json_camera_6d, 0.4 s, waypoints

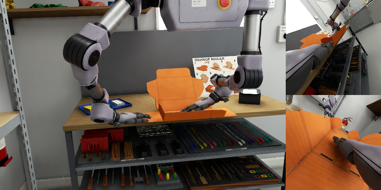R 310 140 1277, -18 97 16, -98 -18 -7, 29, tips 56 104 74, 30 143 97, 5 153 102, -20 144 98, -44 122 86. L -33 179 1095, 34 81 47, -67 56 -48, 29, tips 56 -104 74, 30 -143 97, 5 -154 102, -20 -144 97, -44 -122 85. Base. Camera 1214, -4 -97 -23
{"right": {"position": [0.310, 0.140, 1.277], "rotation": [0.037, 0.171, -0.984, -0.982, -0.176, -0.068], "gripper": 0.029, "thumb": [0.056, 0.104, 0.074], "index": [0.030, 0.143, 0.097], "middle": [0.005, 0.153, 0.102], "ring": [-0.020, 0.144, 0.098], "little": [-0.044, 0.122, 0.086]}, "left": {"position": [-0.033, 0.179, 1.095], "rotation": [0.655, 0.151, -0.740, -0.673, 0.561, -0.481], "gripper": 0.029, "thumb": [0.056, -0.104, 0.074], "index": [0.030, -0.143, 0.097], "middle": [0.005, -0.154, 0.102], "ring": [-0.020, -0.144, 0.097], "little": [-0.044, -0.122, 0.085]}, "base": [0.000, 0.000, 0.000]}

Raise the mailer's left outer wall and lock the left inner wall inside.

{"right": {"position": [0.318, 0.154, 1.275], "rotation": [0.030, 0.146, -0.989, -0.995, -0.088, -0.043], "gripper": 0.014, "thumb": [0.055, 0.105, 0.074], "index": [0.030, 0.143, 0.097], "middle": [0.005, 0.125, 0.124], "ring": [-0.019, 0.133, 0.108], "little": [-0.044, 0.121, 0.086]}, "left": {"position": [0.003, 0.220, 1.089], "rotation": [0.760, 0.117, -0.640, -0.515, 0.709, -0.481], "gripper": 0.030, "thumb": [0.055, -0.104, 0.074], "index": [0.030, -0.143, 0.097], "middle": [0.005, -0.153, 0.102], "ring": [-0.020, -0.144, 0.098], "little": [-0.045, -0.122, 0.086]}, "base": [0.000, 0.000, 0.000]}
